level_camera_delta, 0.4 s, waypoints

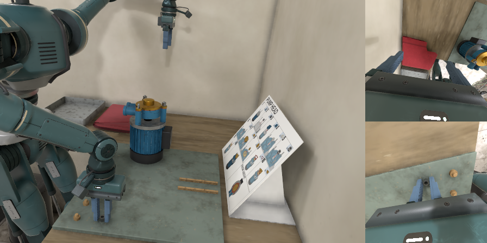R -170 526 590, -1 100 -1, -100 -1 8, 18. L -56 156 1281, 0 100 0, -8 0 -100, 110. Base. Camera 553, 3 38 93, 100 -8 0

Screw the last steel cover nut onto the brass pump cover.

R501491502500500500489 B500500500
